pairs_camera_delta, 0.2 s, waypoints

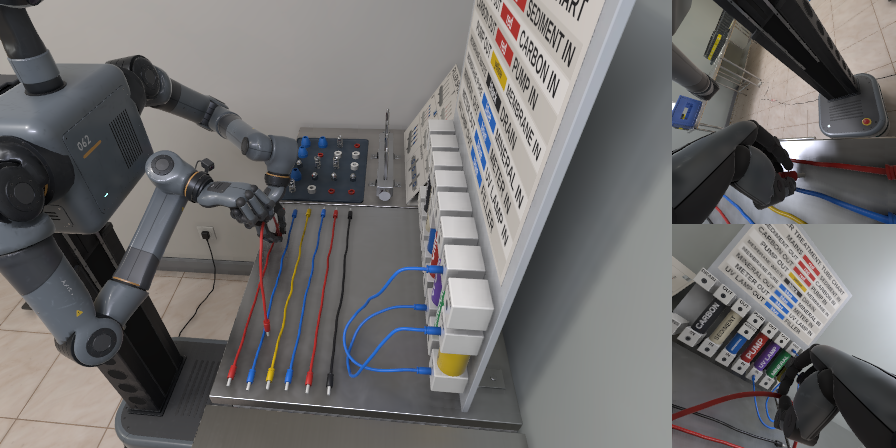R -147 1 858, 56 73 39, 75 -25 -61, 0, tips 17 36 108, 24 51 110, 6 45 63, -14 43 56. L -157 23 1110, 36 78 51, 77 -55 32, 11, tips 16 -33 123, 25 -58 124, 6 -63 125, -13 -57 121. Base. Camera 791, -3 -74 -67

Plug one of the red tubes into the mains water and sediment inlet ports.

R: position x=+0 y=+0 z=+0 rotation rx=+0.0 ry=-0.1 rz=-0.1 grip=+1 thumb thumb_x=+2 thumb_y=+13 thumb_z=-7 index index_x=-1 index_y=-13 index_z=-9 middle middle_x=+0 middle_y=+0 middle_z=+0 ring ring_x=+0 ring_y=+0 ring_z=+0 | L: position x=+0 y=+0 z=+0 grip=+8 thumb thumb_x=+0 thumb_y=+4 thumb_z=+0 index index_x=+1 index_y=-6 index_z=+1 middle middle_x=+0 middle_y=-3 middle_z=+0 ring ring_x=-1 ring_y=-8 ring_z=+0 | base forward=+0 left=+0 turn_left=+0.0
